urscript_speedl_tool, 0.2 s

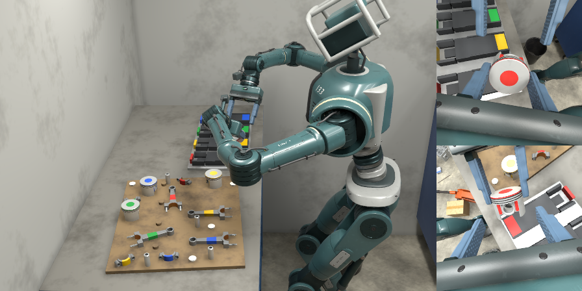R 44 847 1729, -27 76 -58, -91 0 42, 80. L 20 875 1677, 31 65 70, 88 8 -47, 57. Base. Camera 1025, -2 48 88, 100 4 0

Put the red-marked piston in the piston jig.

speedl(in_tool([-0.003, 0.005, 0.101, -0.06, 0.01, 0.01]), a=5) # right
rq_move(70) # right
speedl(in_tool([0.000, 0.000, 0.000, 0.00, 0.00, 0.00]), a=5) # left
rq_move(145) # left
set_base([0.000, 0.000, 0.00])
